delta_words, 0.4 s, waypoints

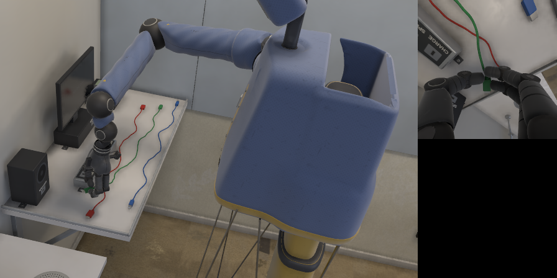R -270 1213 1347, -17 98 -4, 59 6 -80, 4, tips 0 -17 159, 15 2 159, -15 16 161. Base. Camera 1289, 7 57 82, 99 -13 0

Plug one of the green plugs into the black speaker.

R left 41 down 11 near 4 tipnear 1 cw 26 tipright 2 close 4t500523485i500485489m500479489 B500500500
